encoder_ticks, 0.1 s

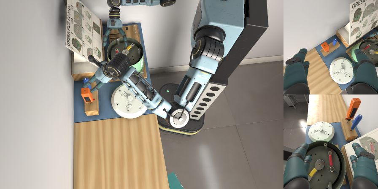R joints 45 6 -37 66 72 -85 22, 520 46 1026, -14 69 -71, 98 20 0, 108, tips 19 -63 132, 19 62 133, -19 61 132, -19 -61 132. L joints 16 53 7 118 61 -92 96, 508 349 1167, 55 -16 -82, -27 -96 0, 112, tips 19 66 131, 19 -66 131, -19 -66 131, -19 66 131. Torso joints 837. Base. Camera 237 772 1971, 7 -42 -90, -98 -20 2
2563,2119,1630,2800,2862,1080,2293,108,19,-63,132,19,62,133,-19,61,132,-19,-61,132,2231,2653,2124,3392,2745,1006,3137,112,19,66,131,19,-66,131,-19,-66,131,-19,66,131,837,0,0,2048

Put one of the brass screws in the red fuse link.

2564,2118,1630,2799,2862,1080,2293,112,19,-66,131,19,66,131,-19,66,131,-19,-66,131,2232,2653,2124,3392,2745,1005,3137,112,19,66,131,19,-66,131,-19,-66,131,-19,66,131,837,0,0,2048
